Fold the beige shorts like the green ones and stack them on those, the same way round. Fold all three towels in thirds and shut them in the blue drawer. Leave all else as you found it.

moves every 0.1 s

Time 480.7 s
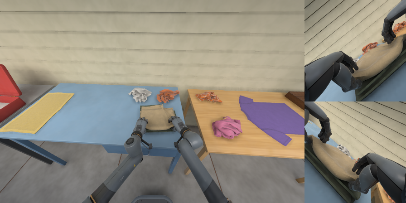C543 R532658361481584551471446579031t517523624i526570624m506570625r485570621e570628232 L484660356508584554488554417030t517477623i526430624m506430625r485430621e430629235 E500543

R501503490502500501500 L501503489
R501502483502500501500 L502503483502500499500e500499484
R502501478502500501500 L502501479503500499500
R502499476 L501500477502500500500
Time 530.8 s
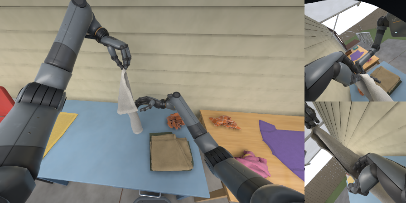C543 R478613361421507440440500580044t517517623i526577624m506577624r485577621e563612286 L463555371521596483404524516000t519463624i524445626m506449626r487453621e416554309 E500543

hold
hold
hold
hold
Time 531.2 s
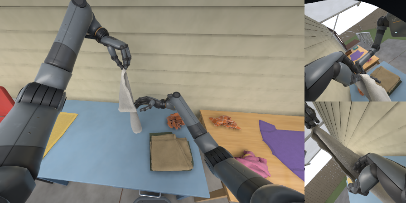C543 R478613361421507440440500580044t517517623i526577624m506577624r485577621e563612286 L463555371521596483404524516000t519463624i524445626m506449626r487453621e416554309 E500543

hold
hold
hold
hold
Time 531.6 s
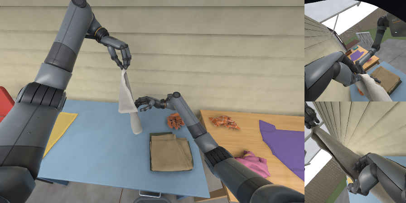C543 R478613361421507440440500580044t517517623i526577624m506577624r485577621e563612286 L463555371521596483404524516000t519463624i524445626m506449626r487453621e416554309 E500543

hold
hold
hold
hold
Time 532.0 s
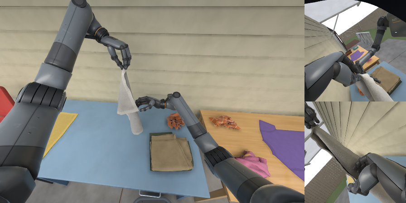C543 R478613361421507440440500580044t517517623i526577624m506577624r485577621e563612286 L463555371521596483404524516000t519463624i524445626m506449626r487453621e416554309 E500543

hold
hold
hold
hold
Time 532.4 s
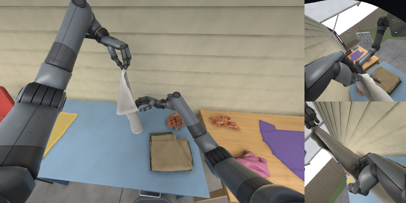C543 R478613361421507440440500580044t517517623i526577624m506577624r485577621e563612286 L463555371521596483404524516000t519463624i524445626m506449626r487453621e416554309 E500543

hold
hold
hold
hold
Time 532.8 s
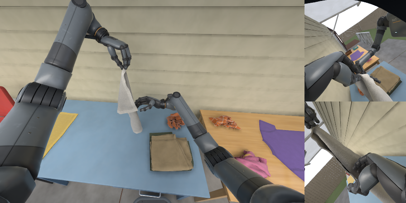C543 R478613361421507440440500580044t517517623i526577624m506577624r485577621e563612286 L463555371521596483404524516000t519463624i524445626m506449626r487453621e416554309 E500543

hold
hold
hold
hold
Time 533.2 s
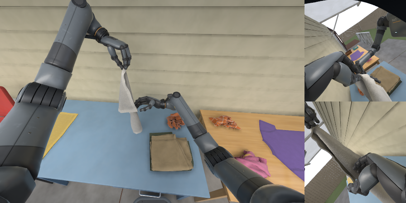C543 R478613361421507440440500580044t517517623i526577624m506577624r485577621e563612286 L463555371521596483404524516000t519463624i524445626m506449626r487453621e416554309 E500543

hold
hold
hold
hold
